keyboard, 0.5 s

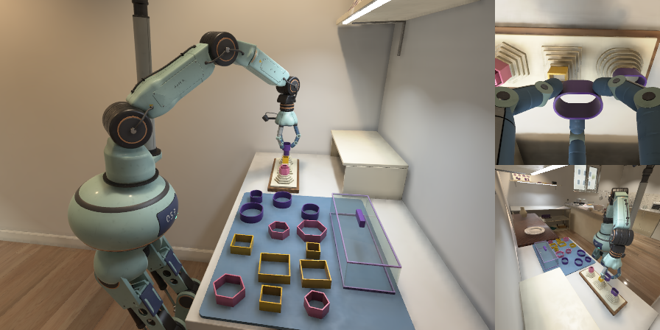R 159 387 1166, -1 100 -1, 62 1 78, 39, tips 0 -26 146, 23 13 146, -25 14 146. Base. Camera 525, -1 38 92, 100 2 0

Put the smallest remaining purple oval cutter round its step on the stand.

> d11 f18 w68 e1 x16 thumb 0 5 -1 index -6 -3 -3 middle 6 -4 -2
